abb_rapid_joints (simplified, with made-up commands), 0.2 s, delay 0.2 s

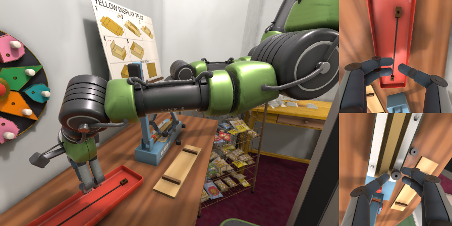R joints -35 12 76 -8 -52 -166, 511 68 85, -5 -2 -100, -91 -40 6, 26, tips 0 -22 146, 12 21 146, -12 21 147. L joints 25 15 70 36 -57 121, 589 389 78, 7 -2 -100, 93 -35 7, 9, tips 0 14 129, 12 -13 131, -12 -13 131. Torso joints 826. Base. Camera 296 620 382, 31 -88 -35, -94 -34 2
T_ROB_R: MoveAbsJ [-35.0,12.4,76.1,-8.4,-52.4,-165.6], v10, fine, tool0;
T_ROB_R: g_MoveTo 26.0;
T_ROB_R: Set_thumb [0.0,-22.3,145.6];
T_ROB_R: Set_index [11.5,20.8,146.2];
T_ROB_R: Set_middle [-11.5,20.9,146.5];
T_ROB_L: MoveAbsJ [24.9,14.8,70.1,36.5,-56.7,121.5], v10, fine, tool0;
T_ROB_L: g_MoveTo 9.0;
T_ROB_L: Set_thumb [0.0,13.5,129.4];
T_ROB_L: Set_index [11.5,-12.5,130.6];
T_ROB_L: Set_middle [-11.5,-12.6,130.6];
Set_torso [826.1];
Set_base [0.0,0.0,0.0];

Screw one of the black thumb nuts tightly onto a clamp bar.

T_ROB_R: MoveAbsJ [-35.1,12.4,76.2,-8.9,-52.8,-164.6], v10, fine, tool0;
T_ROB_R: g_MoveTo 16.8;
T_ROB_R: Set_thumb [0.0,-17.3,145.6];
T_ROB_R: Set_index [11.5,16.8,146.2];
T_ROB_R: Set_middle [-11.5,15.9,146.5];
T_ROB_L: g_MoveTo 9.1;
T_ROB_L: Set_thumb [0.0,14.1,129.2];
T_ROB_L: Set_index [11.5,-12.0,130.0];
T_ROB_L: Set_middle [-11.5,-12.1,130.0];
